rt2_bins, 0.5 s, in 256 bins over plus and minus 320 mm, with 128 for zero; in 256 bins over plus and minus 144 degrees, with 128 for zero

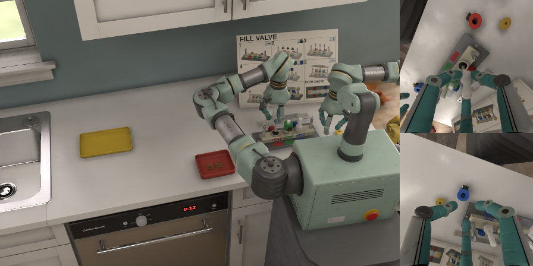R 407 -133 90, 0 0 -100, 15 99 0, 40, tips 0 -28 146, 24 14 147, -24 14 146. L 463 68 122, -1 0 -100, 32 95 0, 19, tips 0 18 146, 15 -9 147, -15 -9 146. Base. Camera -814 535 1312, 72 -10 -69, -16 -99 -2

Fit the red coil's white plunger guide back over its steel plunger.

0 127 126 119 128 128 122 184 128 128 128 128 128 128 128 128 128 127 126 122 128 128 128 248 128 128 128 128 128 128 128 128 128 128 128 128
